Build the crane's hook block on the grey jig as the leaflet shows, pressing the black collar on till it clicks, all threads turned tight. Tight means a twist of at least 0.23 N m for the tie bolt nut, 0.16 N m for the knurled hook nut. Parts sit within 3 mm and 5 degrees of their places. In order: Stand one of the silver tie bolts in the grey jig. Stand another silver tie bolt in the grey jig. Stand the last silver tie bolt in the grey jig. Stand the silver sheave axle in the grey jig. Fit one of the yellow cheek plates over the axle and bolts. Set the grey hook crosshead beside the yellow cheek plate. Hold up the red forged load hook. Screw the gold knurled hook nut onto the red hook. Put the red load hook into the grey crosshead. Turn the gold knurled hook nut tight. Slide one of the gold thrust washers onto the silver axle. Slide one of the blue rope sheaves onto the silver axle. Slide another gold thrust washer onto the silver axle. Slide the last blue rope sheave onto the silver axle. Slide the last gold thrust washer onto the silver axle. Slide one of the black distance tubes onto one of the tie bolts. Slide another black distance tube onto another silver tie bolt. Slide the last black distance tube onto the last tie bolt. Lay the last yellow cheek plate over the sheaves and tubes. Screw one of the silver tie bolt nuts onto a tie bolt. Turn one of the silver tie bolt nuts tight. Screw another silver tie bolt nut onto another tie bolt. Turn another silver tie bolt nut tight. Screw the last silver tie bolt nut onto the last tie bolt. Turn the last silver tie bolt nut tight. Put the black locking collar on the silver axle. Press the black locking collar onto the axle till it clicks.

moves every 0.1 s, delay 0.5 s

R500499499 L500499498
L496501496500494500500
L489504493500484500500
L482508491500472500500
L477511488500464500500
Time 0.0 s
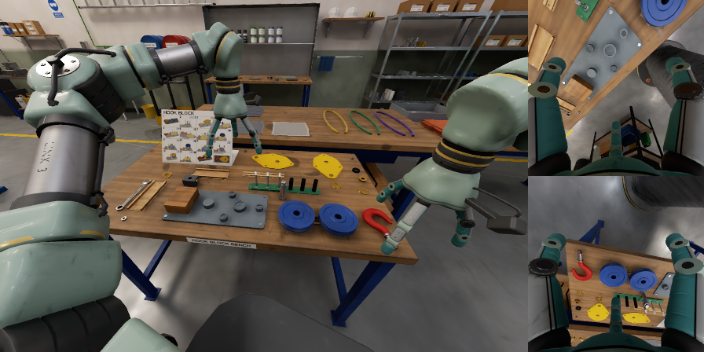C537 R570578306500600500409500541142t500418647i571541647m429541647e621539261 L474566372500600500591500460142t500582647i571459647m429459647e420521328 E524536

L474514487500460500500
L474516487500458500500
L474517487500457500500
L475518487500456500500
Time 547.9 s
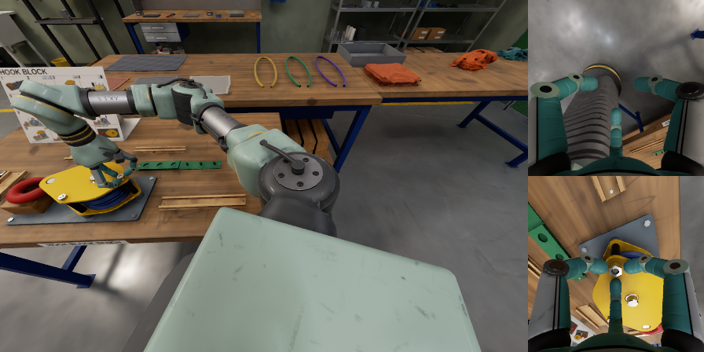C550 R388610333500600500430500429025t500479632i518510632m482510632e454561354 L376579158500600500402500520057t500536638i532482638m468482638e424532108 E427550

R503499499500424500500
R504499500500424500500
R504499500500424500500
R504498501500425500500
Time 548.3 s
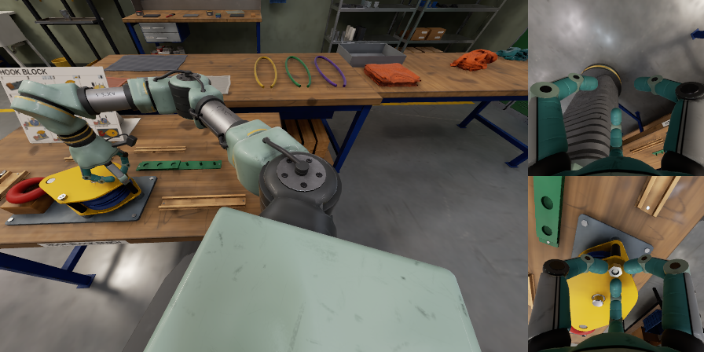C550 R388610332500600500503500400025t500479632i518510632m482510632e455556355 L376579158500600500402500520057t500536638i532482638m468482638e424532108 E427550

R503499501500425500500
R503498502500425500500
R503499502500425500500
R502498502500425500500e500494499
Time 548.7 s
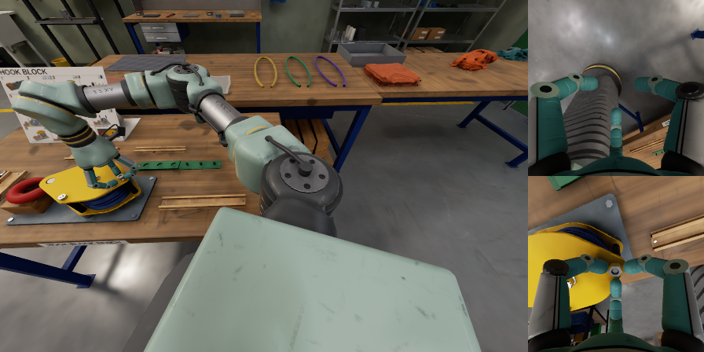C550 R389610332500600500575500434025t500479632i518510632m482510632e455552355 L376579158500600500402500520057t500536638i532482638m468482638e424532108 E427550

R502499503500425500500
R502499503500424500500
R501499503500424500500
R500499502500424500500
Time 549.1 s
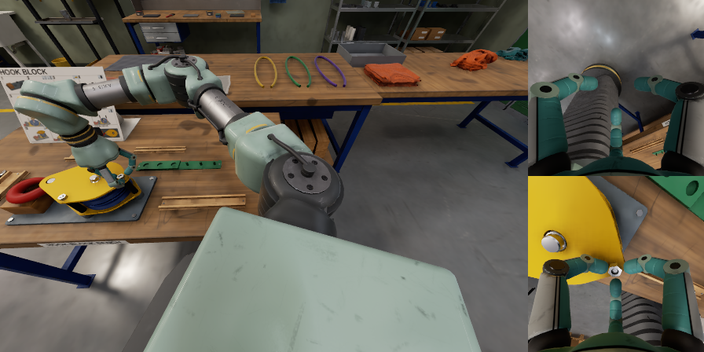C550 R389610332500600500600500509025t500479632i518510632m482510632e456548355 L376579158500600500402500520057t500536638i532482638m468482638e424532108 E427550

R500499502500425500500
R499498502500425500500
R499498502500425500500
R499498501500428500500
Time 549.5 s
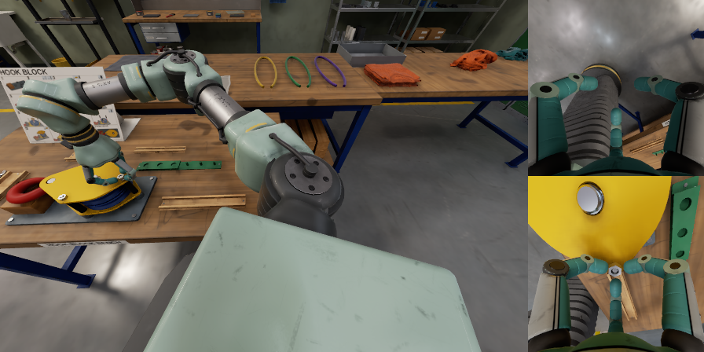C550 R390610333500600500562500579025t500479632i518510632m482510632e457546355 L376579158500600500402500520057t500536638i532482638m468482638e424532108 E427550

R500499501500447500500
R501499500500469500500
hold
hold
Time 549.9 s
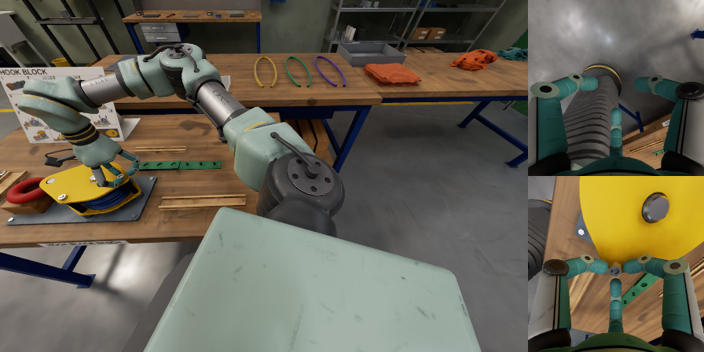C550 R389610334500600500486500599025t500479632i518510632m482510632e456543355 L376579158500600500402500520057t500536638i532482638m468482638e424532108 E427550

hold
hold
R501499498t500505500i496498500m504498500
R501499497500503500500
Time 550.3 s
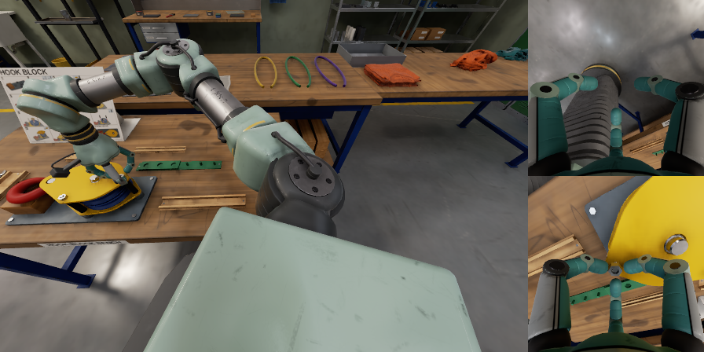C550 R389610334500600500436500576025t500479632i518510632m482510632e456541354 L376579158500600500402500520057t500536638i532482638m468482638e424532108 E427550

R501499497500522500500t500505500i496498500m504498500
R501499498500544500500t500499500i496498500m504498500
R501499500500563500500i496498500m504498500
R501499501500571500500i500501500m502499500
R502499500500574500500t500504498i496498497m504497497
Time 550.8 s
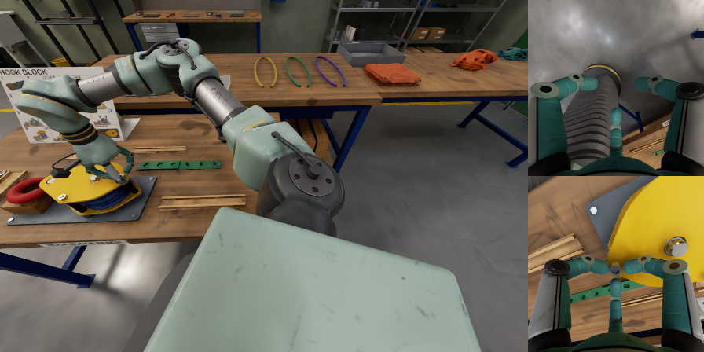C550 R389610334500600500434500575021t500482632i516509632m484509633e456541354 L376579158500600500402500520057t500536638i532482638m468482638e424532108 E427550

R502499500500575500500t500508496i491495493m508495493
R502499500500575501500t500510495i488493491m512493491
R502499500500576501500t500509495
R502499499500575500500
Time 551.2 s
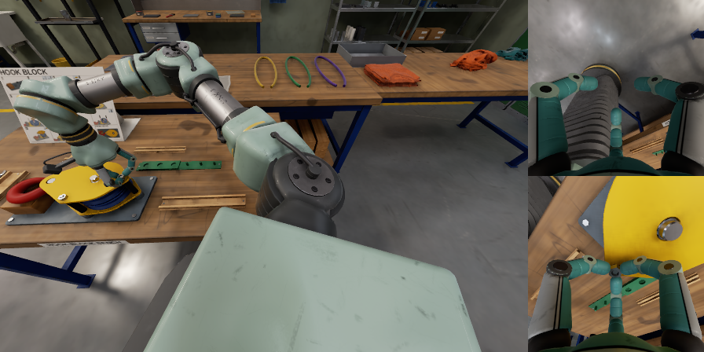C550 R388610333500600500473500596016t500482632i513507633m487508633e456542354 L376579158500600500402500520057t500536638i532482638m468482638e424532108 E427550

R502499499500576500500
R501499499500575500500
R501499500500576500500
R501499500500575500500e496516499
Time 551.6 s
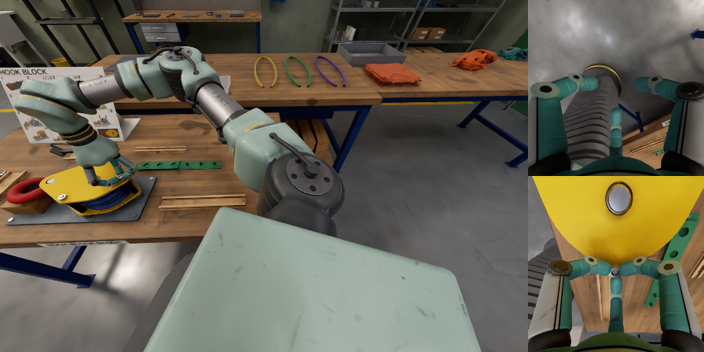C550 R389610333500600500551500586014t500484632i512507632m488508632e456544354 L376579158500600500402500520057t500536638i532482638m468482638e424532108 E427550

R501499500500576500500
R501499499500575500500
R501499500500576500500
R501499500500575500500
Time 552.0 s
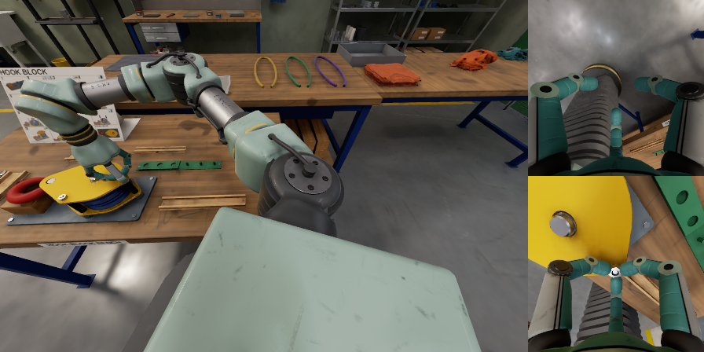C550 R389610333500600500598500522014t500484632i512507632m488508632e456547355 L376579158500600500402500520057t500536638i532482638m468482638e424532108 E427550

R501499500500576500500
R501499500500575500500
R501499500500575500500
R501499500500575500500
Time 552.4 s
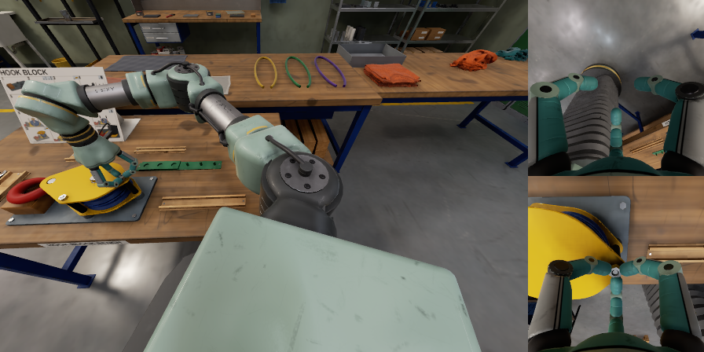C550 R389610333500600500583500444014t500484632i512508632m488508632e456552355 L376579158500600500402500520057t500536638i532482638m468482638e424533108 E427550

R501499500500576500500
R501499500500576500500
R501499500500576500500
R501499501500575500500
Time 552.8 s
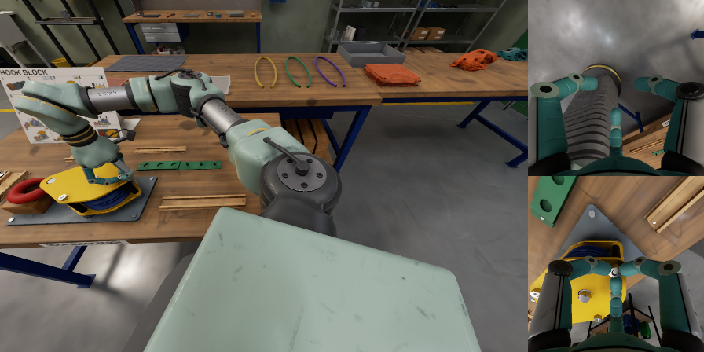C550 R389610333500600500517500401014t500484632i512508632m488508632e456556355 L376579158500600500402500520057t500536638i532482638m468482638e424533108 E427550

R501500501500571500500t500507496i492495495m509495493
R502499501500553500500t500502499i497498499m503498498
Rt500499500i501500500m499500500
Rt500498500i502501500m498501500
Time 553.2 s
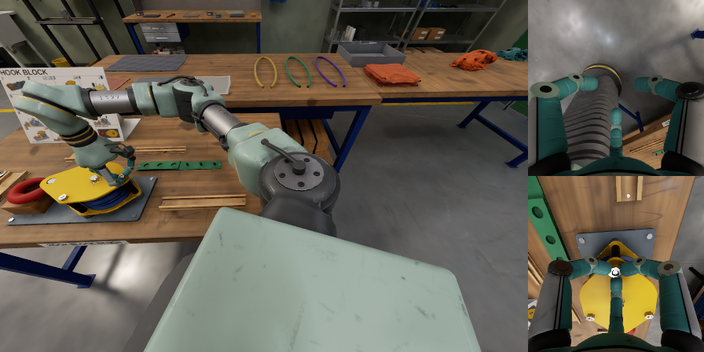C550 R389610333500600500440500420014t500484632i512508632m488508632e455560355 L376579158500600500402500520057t500536638i532482638m468482638e424533108 E427550

Rt500496500i503502500m497501500
R501500500t500496500i503502500m496502500
hold
R501499500t500499500i502501500m497501500
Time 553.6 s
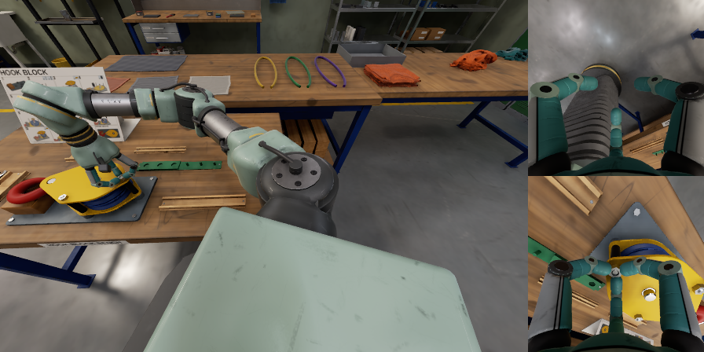C550 R388610333500600500402500479014t500484632i512508632m488508633e455564354 L376579158500600500402500520057t500536638i532482638m468482638e424533108 E427550

R501499500499496500500i502501500
R501498500499478500500
R501498500500456500500
R502498500500438501500
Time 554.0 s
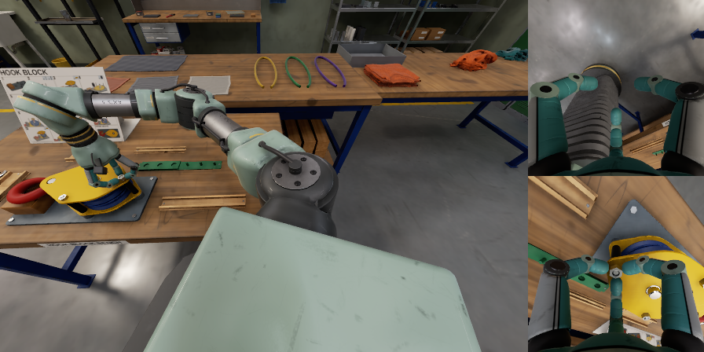C550 R389611333500600500401500485022t500480632i516510632m484510633e455564354 L376579158500600500402500520057t500536638i532482638m468482638e424533108 E427550

R502499500500429501500
R502499500500426500500
R502499500500425500500
R501499500500424500500
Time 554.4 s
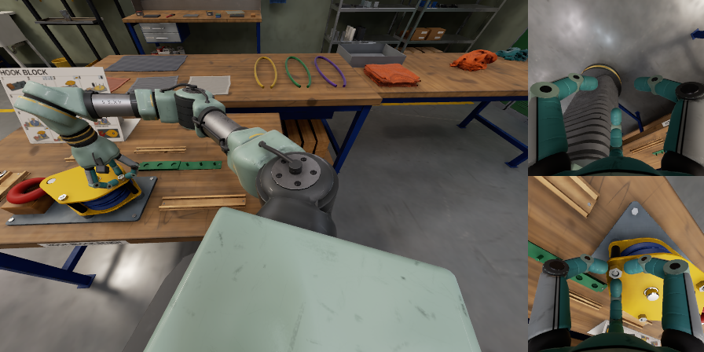C550 R388611333500600500403500474025t500479632i518511632m482510633e455564354 L376579158500600500402500520057t500536638i532482638m468482638e424533108 E427550

R501499500500424500500
R501498500500424500500
R502498500500425500500
R502498500500425500500
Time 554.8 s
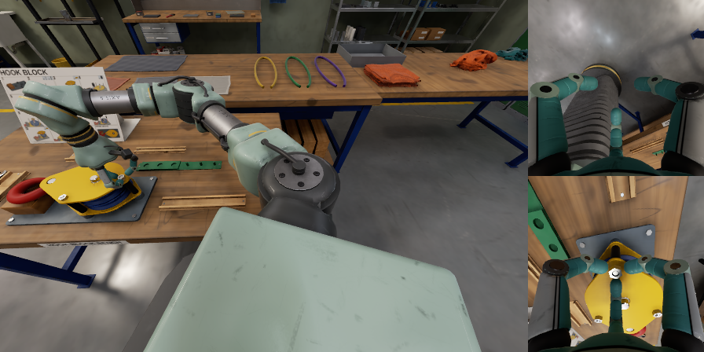C550 R389611333500600500446500416026t500479632i518511632m482510633e455560355 L376579158500600500402500520057t500536638i532482638m468482638e424533108 E427550

R502499501500425501500
R502499501500425501500
R502499501500425500500
R502499500500425500500e498494498
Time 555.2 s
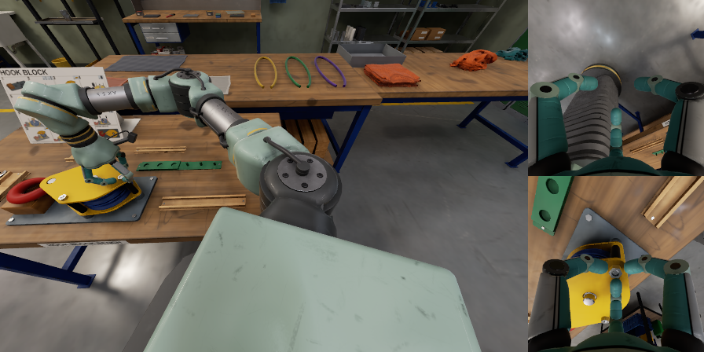C550 R389611333500600500525500403026t500479632i518511632m482510633e455555355 L376579158500600500402500520057t500536638i532482638m468482638e424533108 E427550

R501499500500424500500
R501499500500424500500
R501498501500424500500
R501498501500425500500
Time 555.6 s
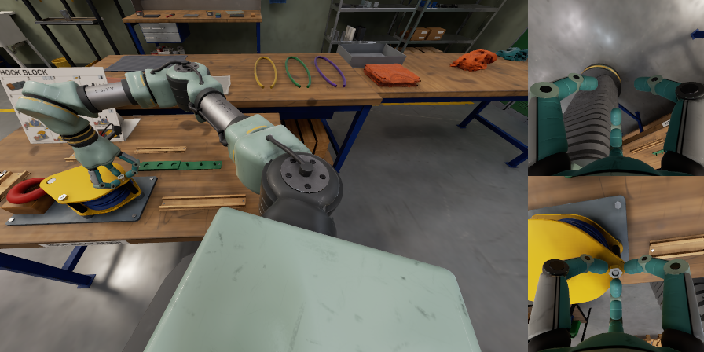C550 R389611333500600500587500451026t500479632i518511632m482510633e456551355 L376579158500600500402500520057t500536638i532482638m468482638e424533108 E427550

R501499501500425500500
R501499501500425500500
R501499500500424500500
R501498500500424500500
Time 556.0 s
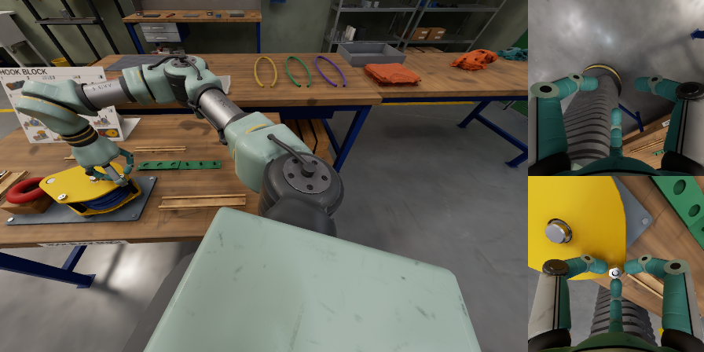C550 R389610333500600500595500530026t500479632i518511632m482510633e456548355 L376579158500600500402500520057t500536638i532482638m468482638e424532108 E427550

R500498500500424500500
R501499500500425500500
R501499500500429500500
R501499500500447500500
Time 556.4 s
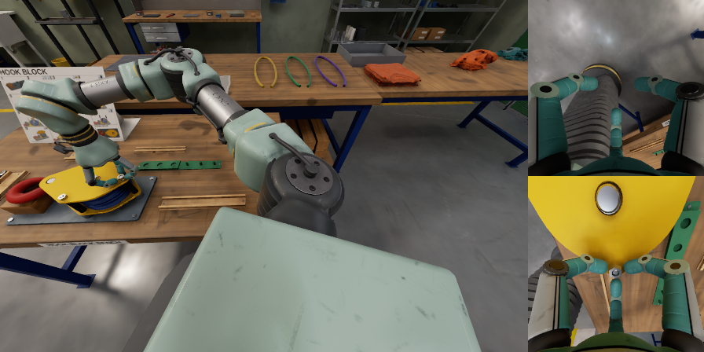C550 R389610333500600500544500590026t500479632i518511632m482510633e456545355 L376579158500600500402500520057t500536638i532482638m468482638e424532108 E427550

hold
hold
hold
hold
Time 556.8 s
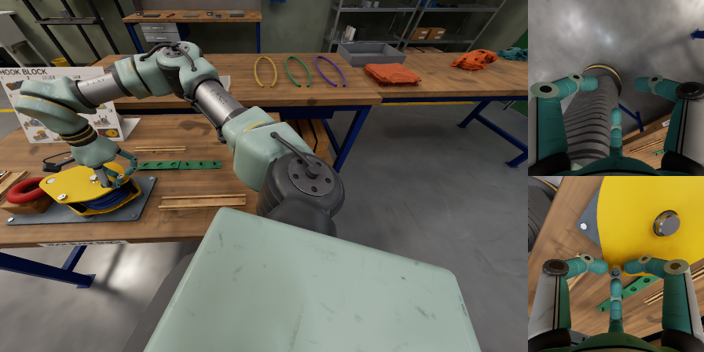C550 R388610333500600500465500594026t500479632i518511632m482510633e456542354 L376579158500600500402500520057t500536638i532482638m468482638e424532108 E427550

hold
R502499500500479500500
R501499500500461500500t500504500i497498500m504498500
R501499500500460500500t500505500i496497500
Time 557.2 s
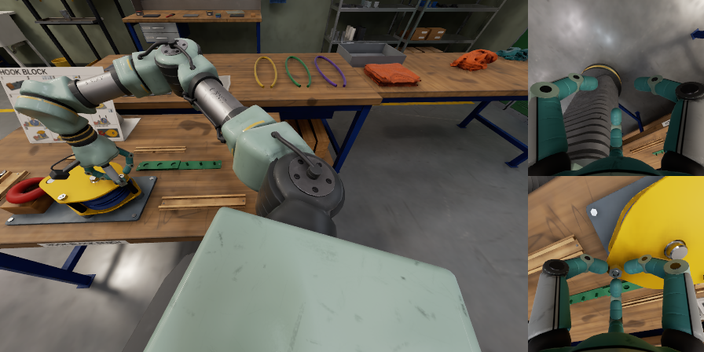C550 R388610333500600500434500575026t500479632i518511632m482510633e456541354 L376579158500600500402500520057t500536638i532482638m468482638e424532108 E427550

Rt500505500m504497500
Rt500504500i496497500m505497500
Rt500499500i496498500
Ri496498500m501500500
Rt500502499i498499499m503498498
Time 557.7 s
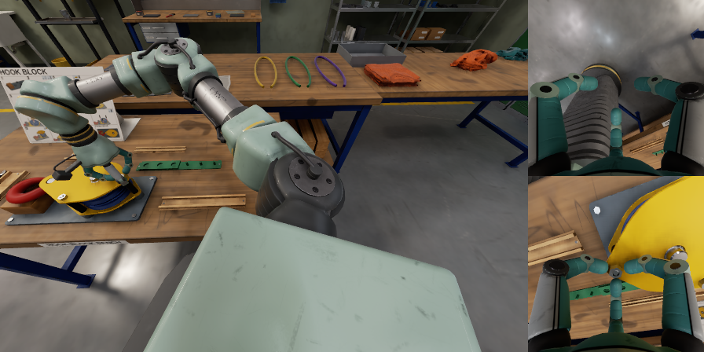C550 R388610333500600500423500564024t500480632i517510632m483510633e456540353 L376579158500600500402500520057t500536638i532482638m468482638e424532108 E427550

R502499500t500506497i494496495m508496494
Rt500507496i492496493m510495493
Ri492496494
R502498500500503500500
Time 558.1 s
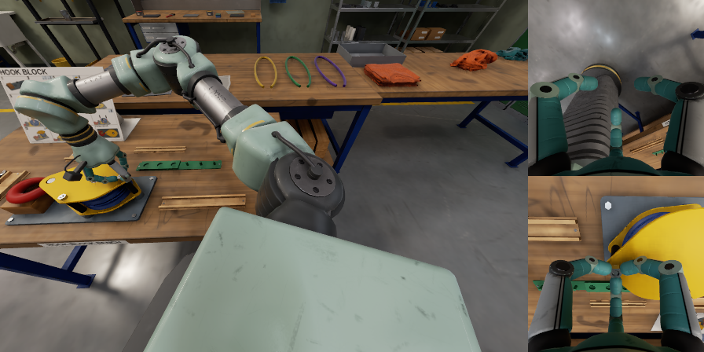C550 R388610333500600500411500545014t500484633i513507633m487507633e455540353 L376579158500600500402500520057t500536638i532482638m468482638e424532108 E427550

R502498500500522500500
R501498500500544500500
R501499500500562500500
R502499501500571500500
R502499501500574500500t500506497i491496494m510494493
R502499500500575501500t500507496i490495493m511493492
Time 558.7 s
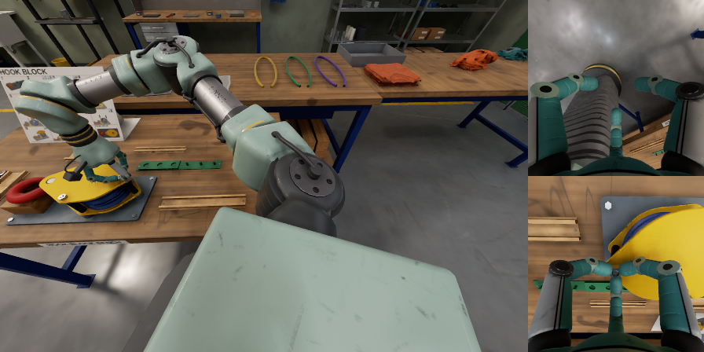C550 R388610333500600500411500545012t500485632i512507632m488507632e456540353 L376579158500600500402500520057t500536638i532482638m468482638e425532108 E427550

R502499500500575501500t500508495i489494492m512493491
R502498500500575500500
R502498500500575500500
R502499500500575500500
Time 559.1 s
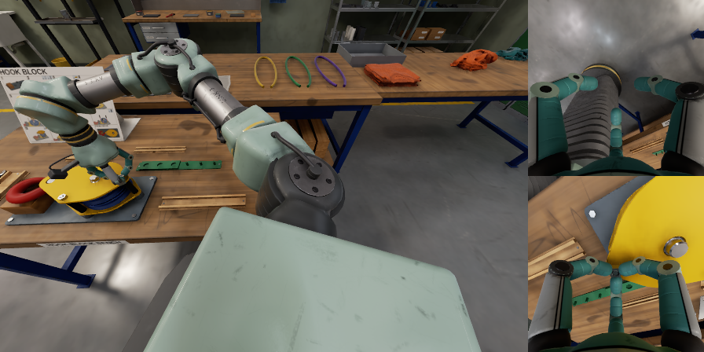C550 R388610333500600500446500584012t500485632i512506632m488507632e455541353 L376579158500600500402500520057t500536638i532482638m468482638e424532108 E427550

R502499500500575500500
R502499500500575500500e497514500
R502499500500575500500
R501499499500575500500
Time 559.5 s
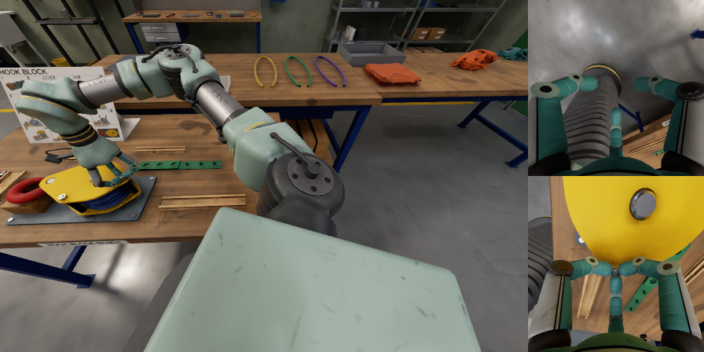C550 R389610333500600500524500597012t500485632i512506632m489507632e456543354 L376579158500600500402500520057t500536638i532482638m468482638e424532108 E427550

R501499499500575500500
R501498499500575500500
R501499500500575500500
R501499500500575500500
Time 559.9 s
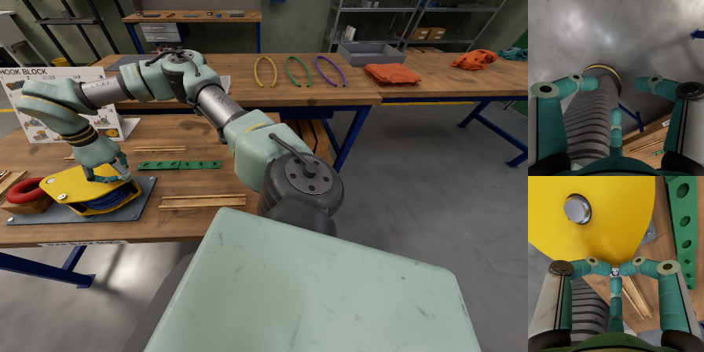C550 R389610333500600500587500550012t500485632i512506632m489507632e456546355 L376579158500600500402500520057t500536638i532482638m468482638e425532108 E427550

R501499500500575500500
R501498500500575500500i488495492
R501498500500575500500
R501498500500575500500
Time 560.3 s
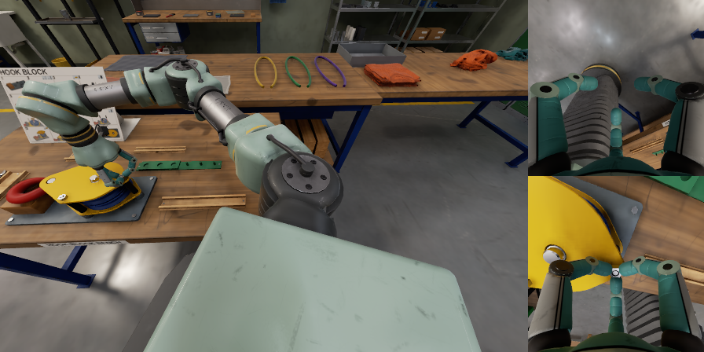C550 R389610333500600500596500472012t500485632i512506632m489507632e456550355 L376579158500600500402500520057t500536638i532482638m468482638e424532108 E427550

R501499500500575500500
R501499500500575500500
R501499500500575500500
R501499500500575500500
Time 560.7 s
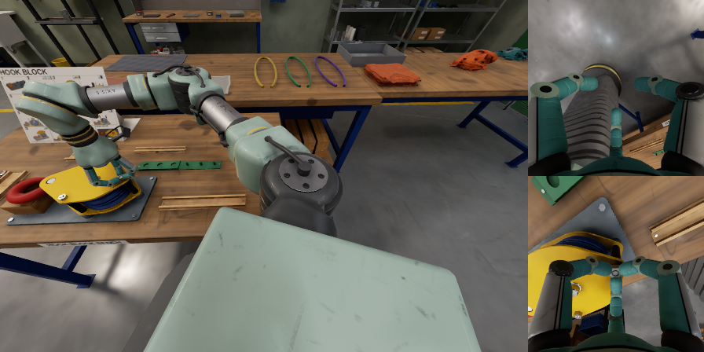C550 R389611333500600500546500411012t500485632i512507632m489507632e456554355 L376579158500600500402500520057t500536638i532482638m468482638e424532108 E427550

R501499500500575500500
R501499500500571500500t500506496i491496494m509495493
R501499500500552500500t500502499i497499498m503498498
R501498501500531500500t500499500i501500500m499500500
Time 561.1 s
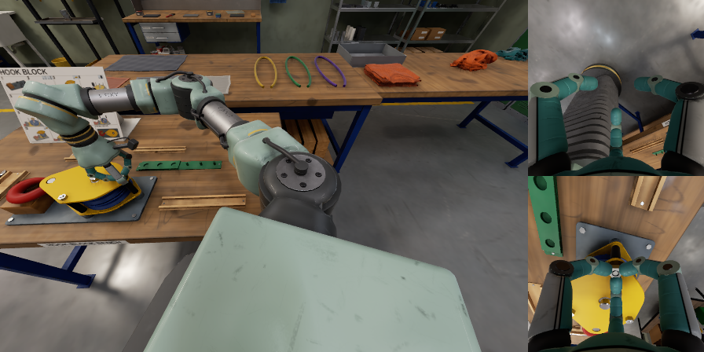C550 R389611333500600500467500406012t500485632i512507632m488507632e456558355 L376579158500600500402500520057t500536638i532482638m468482638e425532108 E427550

Rt500498500i502501500m498501500
Rt500497500i503502500m497501500
R502499500t500496500i503502500m497502500
Rt500495500i504503500m496503500
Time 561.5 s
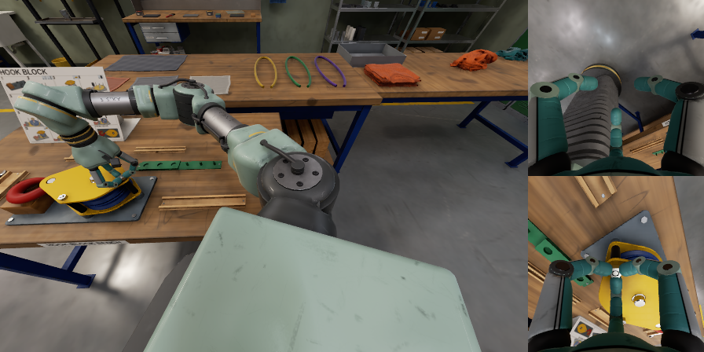C550 R388611333500600500409500458012t500485632i512507632m488507632e455562354 L376579158500600500402500520057t500536638i532482638m468482638e424532108 E427550

Rt500498500
Rt500499500
hold
R501499500500496500500m499500500
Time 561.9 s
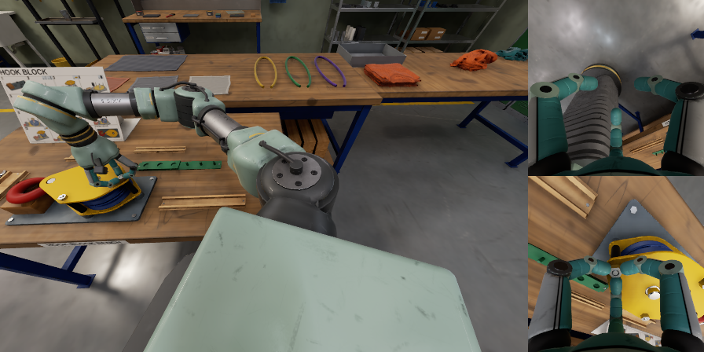C550 R388610333500600500401500484017t500483632i514508632m486508633e455563354 L376579158500600500402500520057t500536638i532482638m468482638e424532108 E427550

R501499500500477500500e497499498
R501499500500455500500
R501499500500437500500
R502499500500429500500
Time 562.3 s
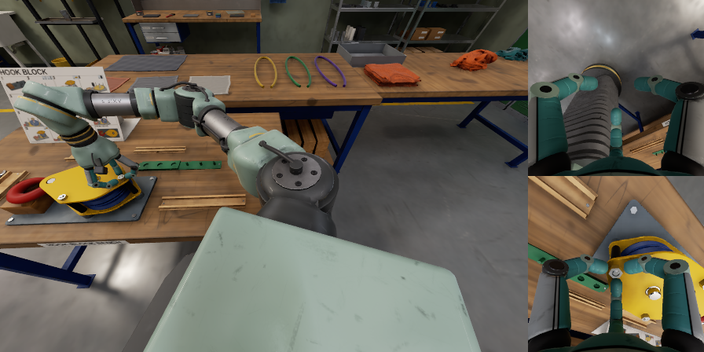C550 R388610333500600500401500484025t500479632i518510632m483511633e455563354 L376579158500600500402500520057t500536638i532482638m468482638e424532108 E427550

R502498500500426500500
R502498500500425500500
R501498500500424500500
R501499500499424500500
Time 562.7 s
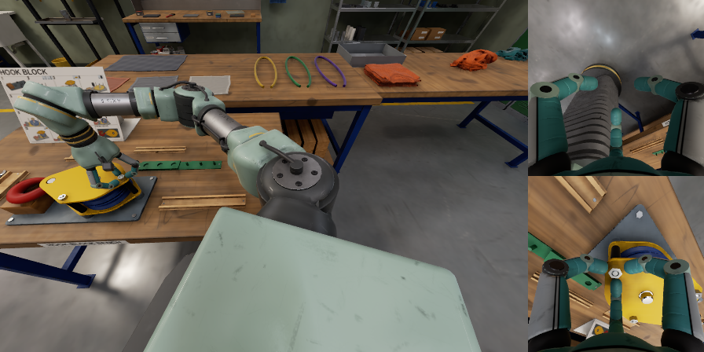C550 R388611333500600500409500458026t500479632i518511632m482511633e455563354 L376579158500600500402500520057t500536638i532482638m468482638e424532108 E427550

R501499500499425500500
R502499500500425500500
R502499500500425501500
R502498500500424501500
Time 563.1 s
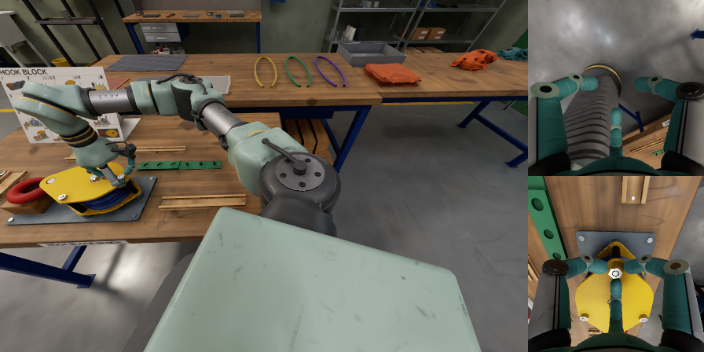C550 R389611333500600501466501406026t500479632i518511632m482511633e455558355 L376579158500600500402500520057t500536638i532482638m468482638e424532108 E427550

R502498501500425500500
R501498501500425500500
R501499501500425500500
R501499501500424500500
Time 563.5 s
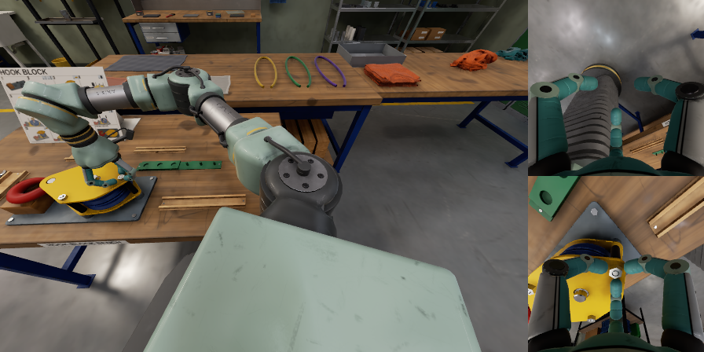C550 R389611333500600500545500411026t500479632i518511632m482511633e456554355 L376579158500600500402500520057t500536638i532482638m468482638e424532108 E427550

R501499501500424500500
R502498500500424500500
R501499500500425500500
R501499500500425500500
